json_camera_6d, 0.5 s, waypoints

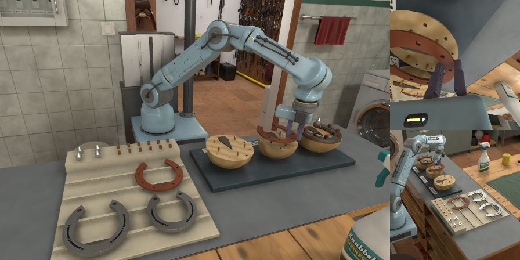R 324 18 812, -4 90 44, 87 25 -42, 22. Base. Camera 486, 3 -90 -44
{"arm": {"position": [0.324, 0.018, 0.812], "rotation": [0.488, -0.362, 0.794, 0.872, 0.247, -0.423], "gripper": 0.022}, "base": [0.000, 0.000, 0.000]}

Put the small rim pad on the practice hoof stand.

{"arm": {"position": [0.339, 0.022, 0.819], "rotation": [0.487, -0.363, 0.794, 0.872, 0.243, -0.424], "gripper": 0.000}, "base": [0.000, 0.000, 0.000]}
